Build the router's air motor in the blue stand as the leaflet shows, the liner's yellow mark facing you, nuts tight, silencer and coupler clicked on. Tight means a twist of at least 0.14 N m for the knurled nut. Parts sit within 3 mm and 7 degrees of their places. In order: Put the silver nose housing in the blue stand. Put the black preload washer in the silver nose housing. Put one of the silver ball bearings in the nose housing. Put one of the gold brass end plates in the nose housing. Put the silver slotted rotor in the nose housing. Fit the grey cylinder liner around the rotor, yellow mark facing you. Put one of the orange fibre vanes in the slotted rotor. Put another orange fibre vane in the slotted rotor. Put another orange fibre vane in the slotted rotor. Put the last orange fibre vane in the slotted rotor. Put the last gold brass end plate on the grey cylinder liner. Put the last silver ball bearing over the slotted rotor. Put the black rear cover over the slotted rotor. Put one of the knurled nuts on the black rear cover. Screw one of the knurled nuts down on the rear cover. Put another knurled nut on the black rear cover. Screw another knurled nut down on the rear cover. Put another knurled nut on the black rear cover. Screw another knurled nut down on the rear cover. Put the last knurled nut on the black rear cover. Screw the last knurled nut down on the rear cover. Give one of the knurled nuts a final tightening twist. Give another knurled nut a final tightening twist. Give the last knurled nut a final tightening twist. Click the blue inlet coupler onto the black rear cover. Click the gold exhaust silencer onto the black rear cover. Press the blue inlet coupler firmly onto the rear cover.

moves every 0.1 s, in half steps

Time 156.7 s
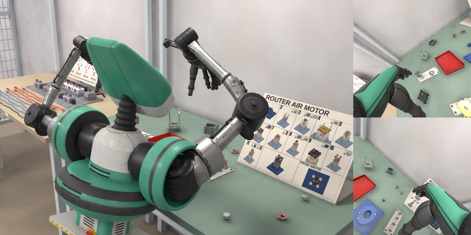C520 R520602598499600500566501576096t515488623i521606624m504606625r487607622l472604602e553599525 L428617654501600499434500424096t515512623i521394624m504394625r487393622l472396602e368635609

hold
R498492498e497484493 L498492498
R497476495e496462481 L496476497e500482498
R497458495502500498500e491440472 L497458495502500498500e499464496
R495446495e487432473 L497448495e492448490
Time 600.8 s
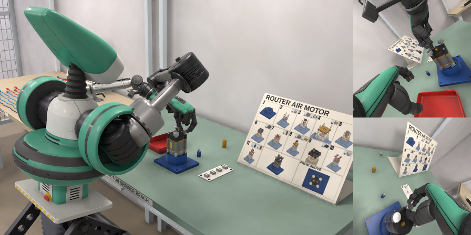C520 R506644607500600501592501462013t514533624i524561625m505560624r490543556l478542551e506573538 L493653647532594486414535538068t515495625i524412625m506412625r490460566l478461560e377622645

R498498500498562498500
hold
Rt503514495i498493497m500494497
Rt503511497i499494498m501495498
Rt502509498i499495499m500496499
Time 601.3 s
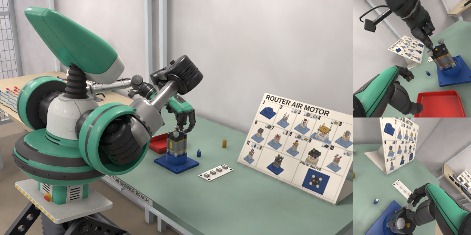C520 R506644607500600500579500438013t515533624i523562625m506560624r490543556l478542551e504576543 L493653647532594486414535538068t515495625i524412625m506412625r490460566l478461560e377622645

R500496500t500503500i500498500m500499500
Rt499500500i500499500m499500500
R500496500t500499499i500501499m500501499
R500494500500494500500t500498499i500502499m500502499
R500492500500458502500t500498500i500503500m500502500
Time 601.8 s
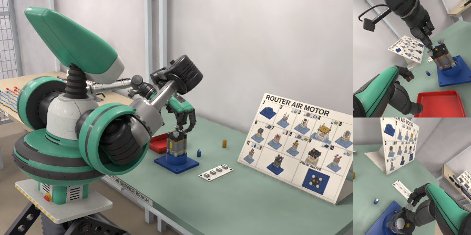C520 R506643607500600500580500440017t515530624i524563625m506562624r490543556l478542551e504575543 L493653647532594486414535538068t515495625i524412625m506412625r490460566l478461560e377622645

R500492498500418502500t500495500i500505500m500505500r500499501l500499501e528468448
R503492496500398502500i500504501m500505501r500500503e536464432
R501496496500396502500r500499504l501498505e543476423
R500500498502396502500m501502501r500498507l501499504
R500500500502396502500t500499501i500501500m501501500l501498504e553504415
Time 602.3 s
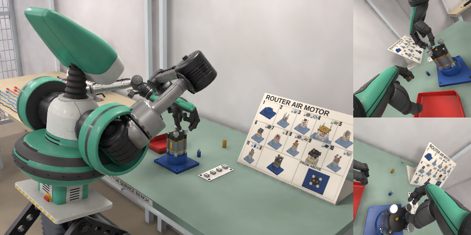C520 R507642607500600499597501525027t515526624i524568626m506568625r490542560l479540555e514569525 L493653647532594486414535538068t515495625i524412625m506412625r490460566l478461560e377623645

R500498500502396502500r500500503l500499505
R500498498500396502500m500501500r500500502e549526416
R500500498500398502500r500500502
R500502500502400502500
R502502500502406502500r500499501e531548453
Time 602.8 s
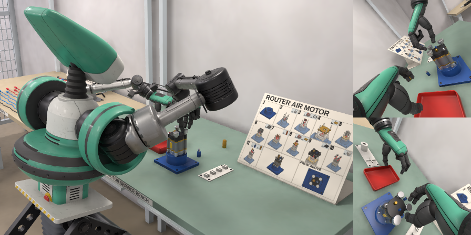C520 R507642607500600499533501594029t514525625i524569625m506569625r490541565l478539559e527577505 L493653647532594486414535538068t515495625i524412625m506412625r490460566l478461560e377622645

R504500501502410502500r500499501
R502500500499412504500
R502500500499414504500
R502500500499412504500
R502502500500404502500
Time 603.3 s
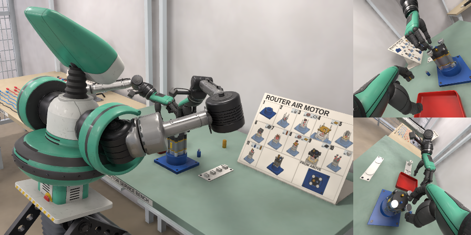C520 R508641607501600500452501588029t514525625i524569625m506569625r490540566l478539559e532593504 L493653647532594487414535538068t515495625i524412625m506412625r490460566l478461560e377622645

R500502500500398502500
R500502500497396504500
R498500502497394504500e469522598
R498502502498394502500
R498502500498396502500e446500600
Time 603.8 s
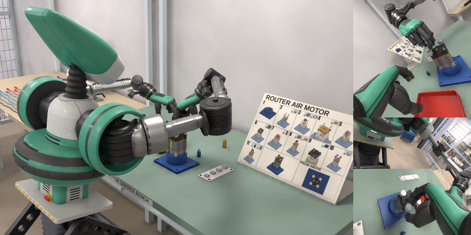C520 R508642607500600501400500510029t514525625i524569625m506569625r490540566l478539559e526602526 L493653647532594487414534538068t515495625i524412625m506412625r490460566l478461560e377622645

R496506499498396502500
R496504499498404500500
R496502499496442499500
hold
R500500498
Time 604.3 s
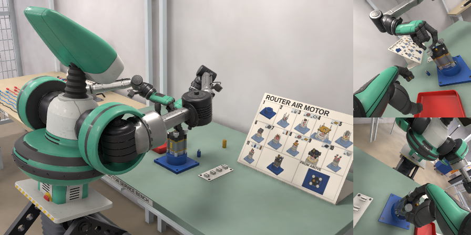C520 R507643607499600500415499448029t514525625i524569625m506569625r490540566l478539559e515602543 L493653647532594486414535538068t515495625i524412625m506412625r490460566l478461560e377622645

hold
hold
Rt501502500i500499500m500499500
R500502500t501507500i500495500m500495500
hold
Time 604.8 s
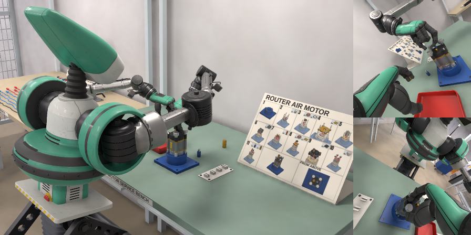C520 R507643607500600500415500448025t515527625i524568625m506567625r490540566l478539559e515602543 L493653647532594486414535538068t515495625i524412625m506412625r490460566l478461560e377622645

R500502500t500506500i500495500m500495500
Rt500501500i500494500m500495500
Rt500503499i500499500m500499500
R498500500500506500500t500509497i499497499m500497498r500500499l501500499
R500500498500544498500t501517494i498495497m500495497r500500497l501500497e531498465
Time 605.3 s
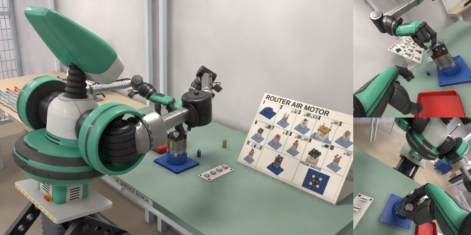C520 R507644607500600500414500449016t515531625i524562625m506562625r490540566l479539559e515602543 L493653647532594486414535538068t515495625i524412625m506412625r490460566l478461560e377622645

R500500498500584498500t502521493i498492497m500492496
R500500498502602500500r500500497e563498406
R500498498502604500500i499491498r500500497l501501497
R498498498502606500500t503518494
R498498500502606500500i499491497m499492497r500500497e536482397
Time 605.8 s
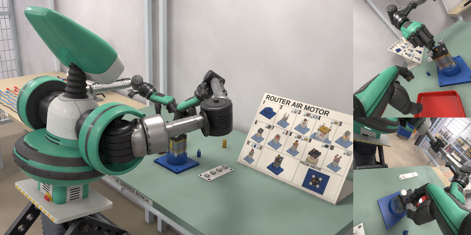C520 R508644607501600499406501535013t514533624i524561625m507562624r490540561l479540555e529601520 L493653647532594486414535538068t515495625i524412625m506412625r490460566l478461560e377622645

R498500500502606500500r500500497l500500498
R498498500502604498500
R498498500502598498500e501442443
R498498502502592500500r499501498l500501498
R498498502502588500500e480430486
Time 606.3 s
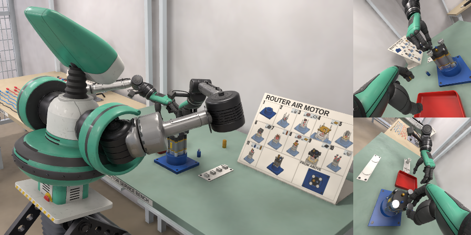C520 R507643607500600500474501596013t514533624i524561625m506561624r490540558l479540552e531589502 L493653647532594486414535538068t515495625i524412625m506412625r490460566l478461560e377622645

R500498500502586500500
R500498500500586498500t504519493r500502499l500501499
R500498502498592498500
R500498502500598498500
R500498502500602498500
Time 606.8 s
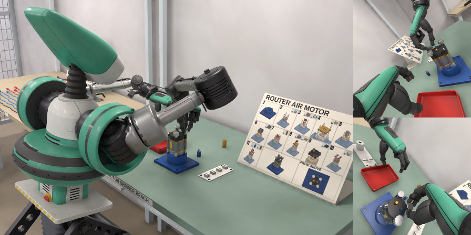C520 R507644607499600500555500584013t514533624i524561625m506561624r490542556l478541551e524574508 L493653647532594487414535538068t515495625i524412625m506412625r490460566l478461560e377622645

R502498502500606498500e453468583
R502498502500608498500
R502498502498606498500e446490589
R500498500498606498500
R500498500498606500500e450514580
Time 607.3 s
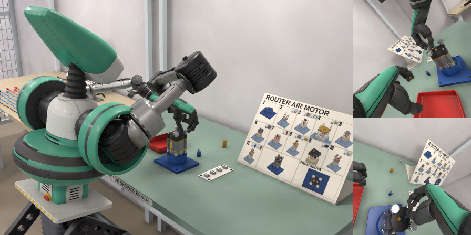C520 R507644607500600501600500501013t514533624i524561625m506561624r490542556l478541551e511570530 L493653647532594486414535538068t515495625i524412625m506412625r490460566l478461560e377622645

R500498500498606500500
R498498500498600500500
R498496498498562500500t505519493r500501499
R500496498498522500500
hold
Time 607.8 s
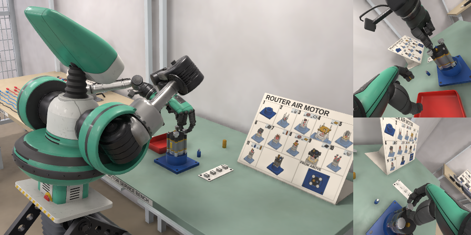C520 R506644608501600501579500438013t514533624i524561625m506561624r490543556l478541551e504576543 L493653647532594486414535538068t515495625i524412625m506412625r490460566l478461560e377622645

hold
Rt504514496i498493498m500495498
Rt501505499i499498500m500498500
R500494498t500499500i500501500m500501500
Rt500499500m500501500
Rt500499499i500502499m500502499
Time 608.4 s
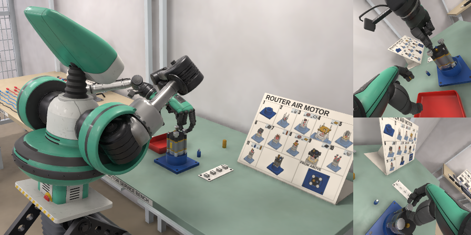C520 R507644607501600500578500438017t513531624i524562625m506562625r490543556l478541551e504576543 L493653647532594486414535538068t515495625i524412625m506412625r490460566l478461560e377622645

R498498500t500499500i500503500m500503500
R498498500500500502500t501495499i500506500m500506500r500499501l500499501
R498498500t501494500r500499502
R498488500t501495500r500498506l500498505
R498476500i500502501m500502501r500499504
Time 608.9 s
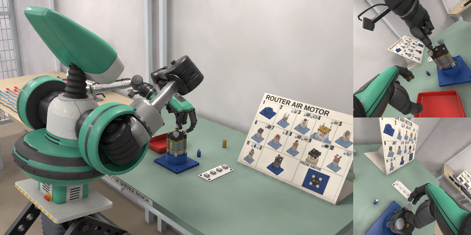C520 R506642607500600500578500438028t514525624i524568625m506568625r490542558l478540552e504576543 L493653647532594486414535538068t515495625i524412625m506412625r490460566l478461560e377622645

R500468498r500497505
R500468498r500498503l501500504e491482496
R500480500r500499503l501500504e492488498
Rr500500502
R500498500
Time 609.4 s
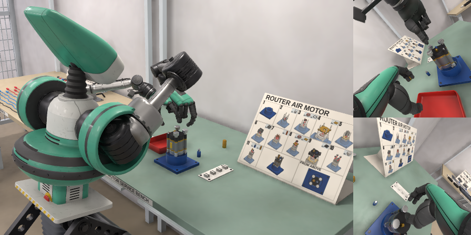C520 R506636607500600500579500438030t514524624i524569626m506570626r490539564l479539559e503573542 L493653647532594486414535538068t515495625i524412625m506412625r490460566l478461560e377622645

Rr500501501
Rr500501501
hold
R498496500r500500501
R500484500
R502472500
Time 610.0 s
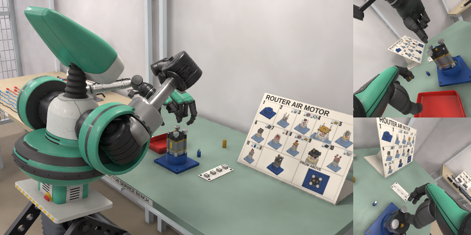C520 R507634607500600500579500438030t514524624i524569626m506570626r490540566l479539559e503572541 L493653647532594486414535538068t515495625i524412625m506412625r490460566l478461560e377622645

R502466498
R500468498
R500482500
R500494500
hold
hold
